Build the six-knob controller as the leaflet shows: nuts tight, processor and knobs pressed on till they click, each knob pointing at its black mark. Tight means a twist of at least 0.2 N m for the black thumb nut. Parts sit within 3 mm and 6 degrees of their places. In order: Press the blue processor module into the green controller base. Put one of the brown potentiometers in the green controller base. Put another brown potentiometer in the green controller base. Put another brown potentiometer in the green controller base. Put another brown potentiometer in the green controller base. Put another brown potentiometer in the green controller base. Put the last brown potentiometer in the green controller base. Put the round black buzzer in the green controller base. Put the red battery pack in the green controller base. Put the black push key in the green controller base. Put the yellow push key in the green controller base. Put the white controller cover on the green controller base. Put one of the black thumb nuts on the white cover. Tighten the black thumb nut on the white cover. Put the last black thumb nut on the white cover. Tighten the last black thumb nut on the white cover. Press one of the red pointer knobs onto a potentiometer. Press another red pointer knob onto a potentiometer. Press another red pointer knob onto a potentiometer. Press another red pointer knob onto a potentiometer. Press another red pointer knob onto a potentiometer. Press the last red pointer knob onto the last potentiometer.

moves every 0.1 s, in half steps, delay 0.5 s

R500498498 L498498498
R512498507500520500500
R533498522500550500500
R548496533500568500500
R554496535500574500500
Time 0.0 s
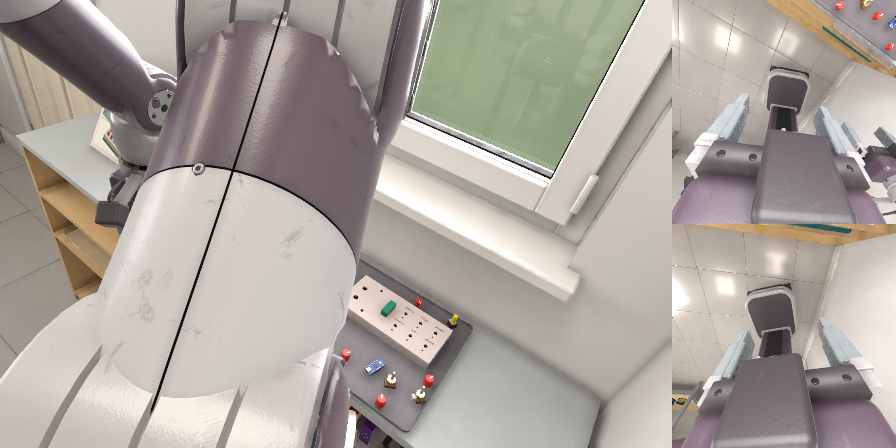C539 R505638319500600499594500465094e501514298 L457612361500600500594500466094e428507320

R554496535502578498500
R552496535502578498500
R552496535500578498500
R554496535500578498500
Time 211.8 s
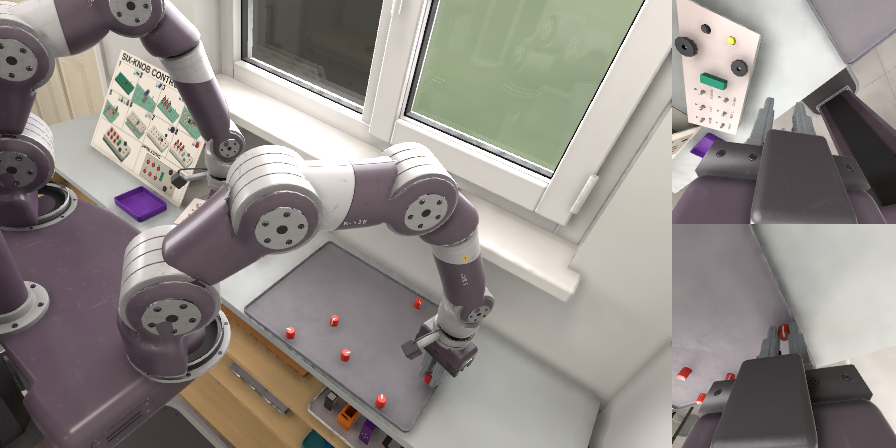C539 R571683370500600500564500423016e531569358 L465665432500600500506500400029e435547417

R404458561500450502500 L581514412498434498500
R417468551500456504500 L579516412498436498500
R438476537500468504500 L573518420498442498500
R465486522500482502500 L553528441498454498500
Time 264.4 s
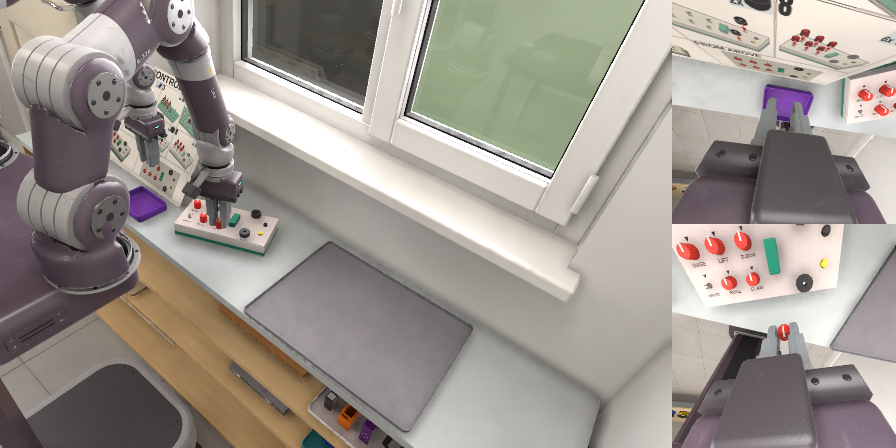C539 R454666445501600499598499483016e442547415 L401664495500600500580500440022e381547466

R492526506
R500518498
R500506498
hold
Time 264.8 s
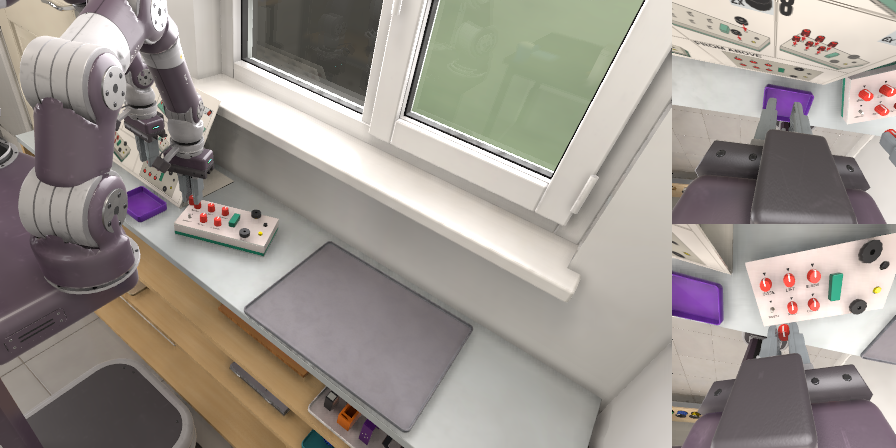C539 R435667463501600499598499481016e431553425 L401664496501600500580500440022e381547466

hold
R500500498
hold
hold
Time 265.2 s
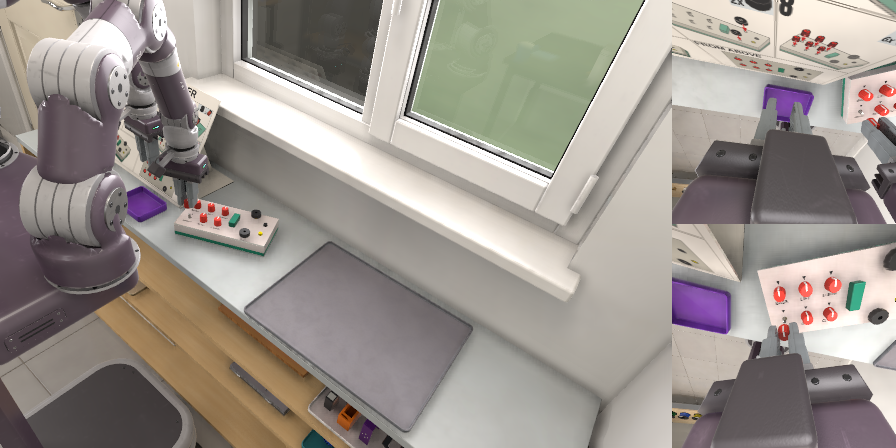C539 R433672465500600499598500480016e430556427 L401664496501600500580500440022e381547466

hold
hold
R500498496
hold
hold
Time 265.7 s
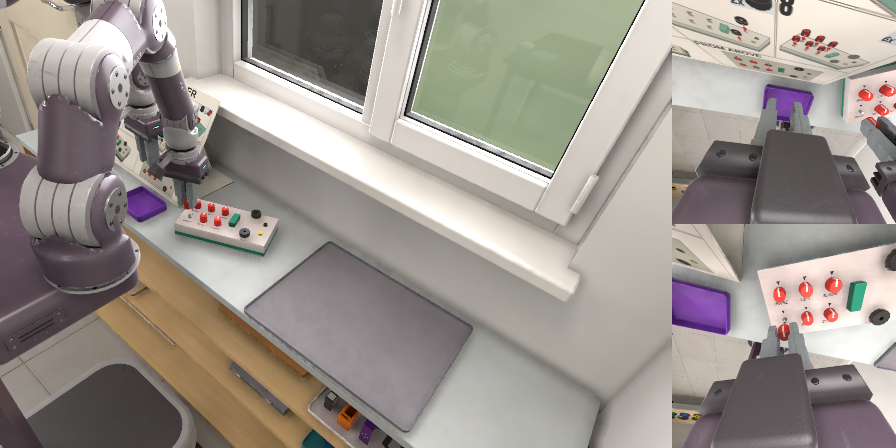C539 R433672465500600499598500480016e430556427 L401664496501600500580500440022e381547466

hold
R500508500
R500520500
R500522498
R500516498
R500510498
R500508498
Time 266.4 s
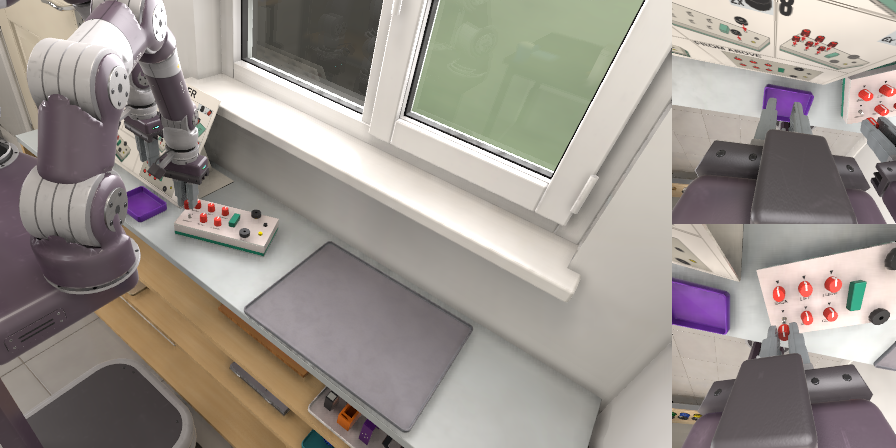C539 R433673465500600499598500480016e430557428 L401664495501600500580500440022e381547466

R500508498
R500508498
R500508498
R500508496
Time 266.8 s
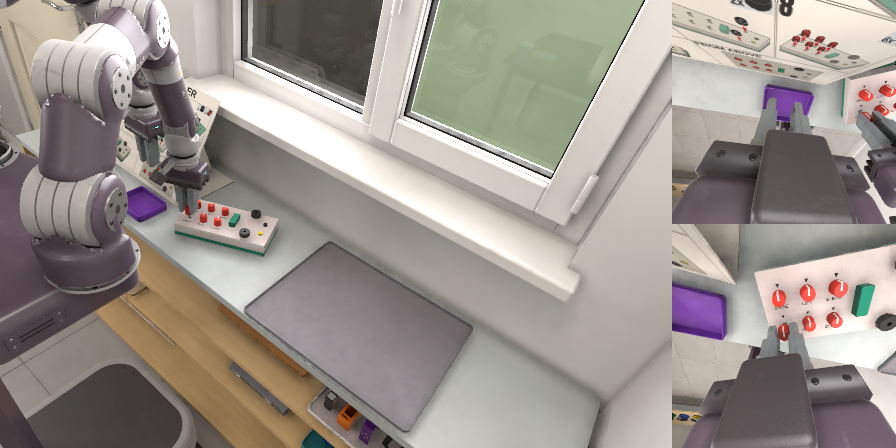C539 R433677465500600499598500480016e430560430 L401664496501600500580500440022e381547466

R500508496
R500508498
hold
hold
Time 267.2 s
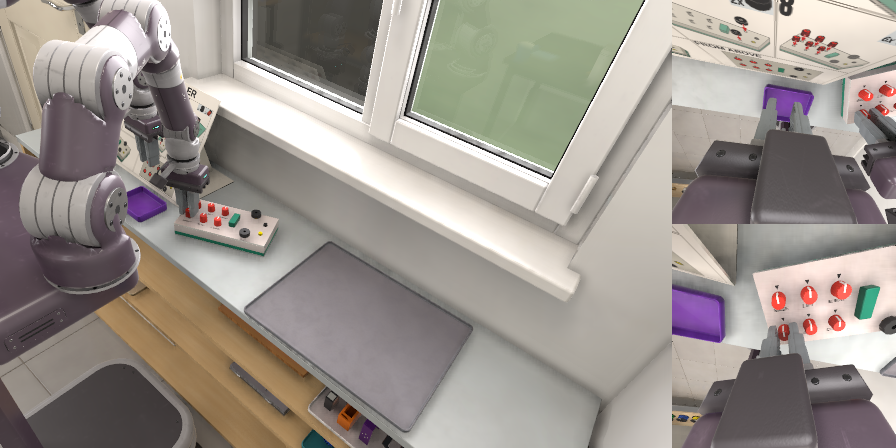C539 R433679465500600499598500480016e431561430 L401664496501600500580500440022e381547466

hold
R500506496500500500515
R500506496500500500506
hold
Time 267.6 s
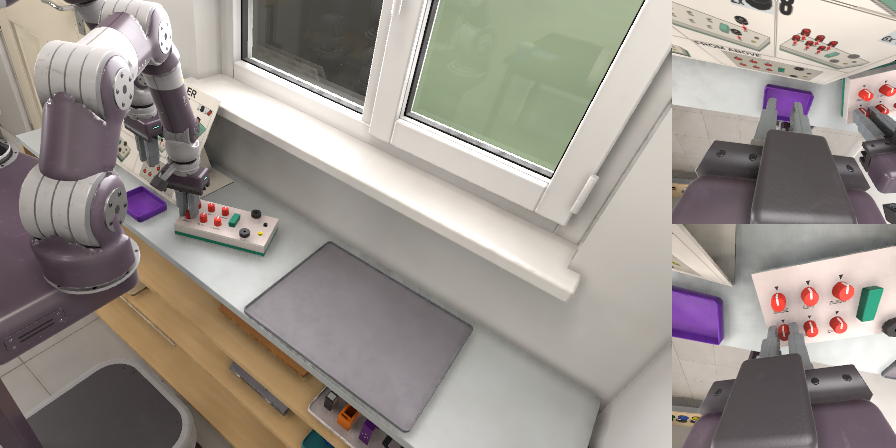C539 R434680465500600499598500480016e431562431 L401664495501600500580500440022e381547466

hold
R498480498
R498454498
R496424492
R489402483
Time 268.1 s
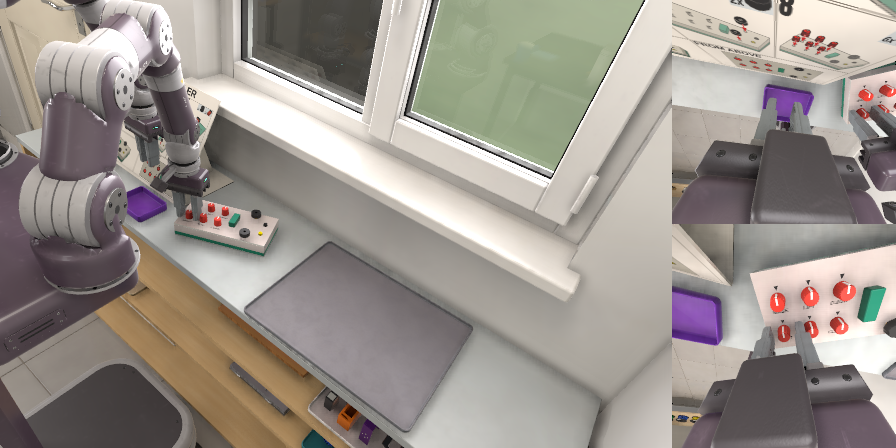C539 R434681465500600499598500480022e431563431 L401664496500600500580500440022e381547466

R481390475
R478388471
R480398471
R483418475
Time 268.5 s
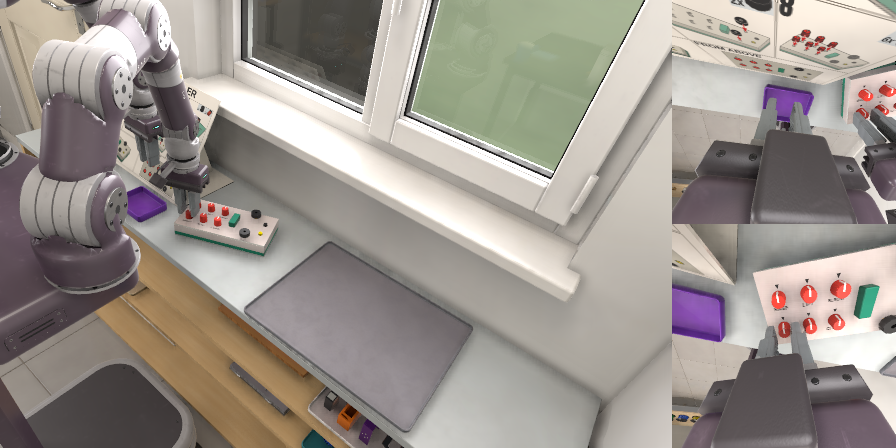C539 R433677465500600499598500480022e430559429 L401664496501600500580500440022e381547466

R487446483
R494476492
R498494496
hold
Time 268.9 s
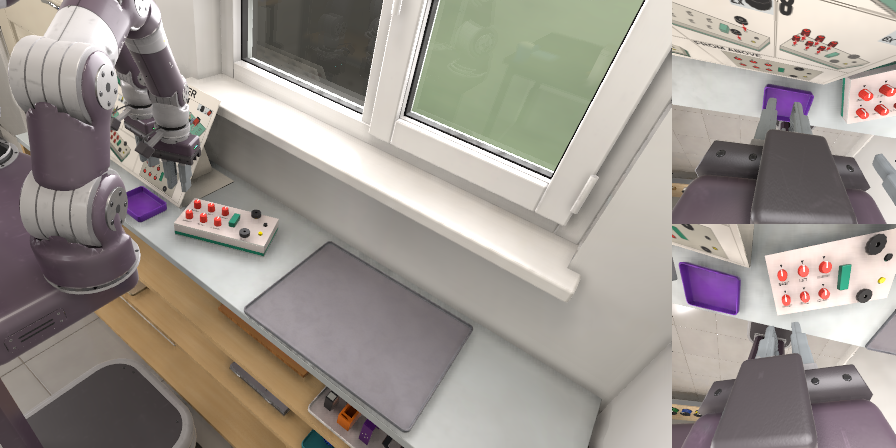C539 R430654460500600500598500480022e428543416 L401664495501600500580500440022e381547466

hold
hold
hold
R500498498
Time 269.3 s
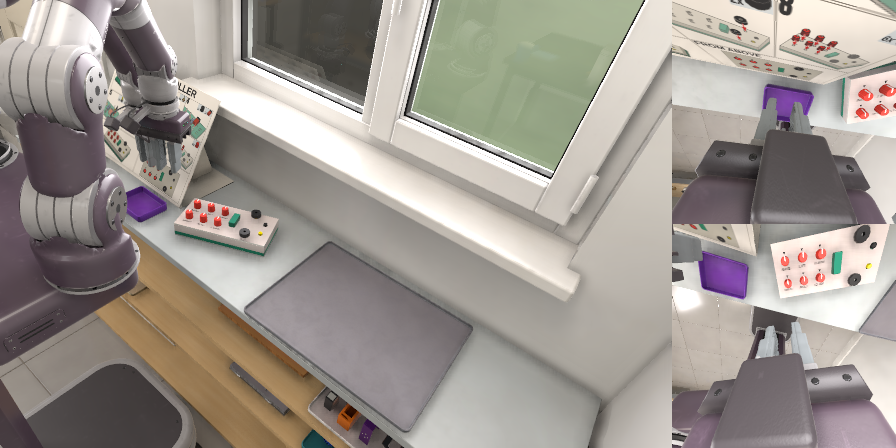C539 R428642457500600500598500480022e427536407 L401664495500600500580500440022e381547466

hold
hold
hold
hold
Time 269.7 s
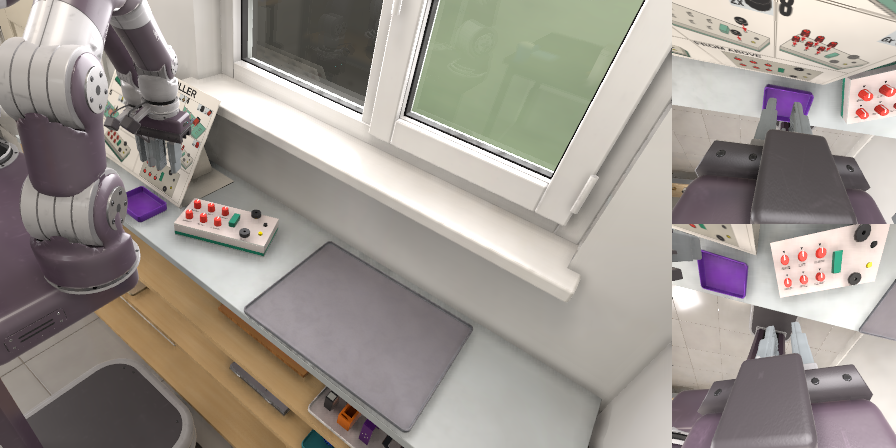C539 R427642457500600499598500480022e427536407 L401664495501600500580500440022e381547466

hold
hold
hold
hold
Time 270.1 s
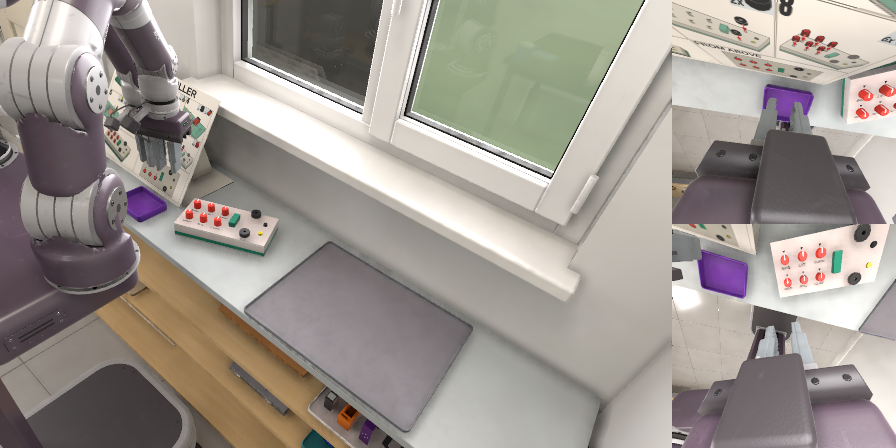C539 R428642457500600499598500480022e427536407 L401664496501600500580500440022e381547466

done
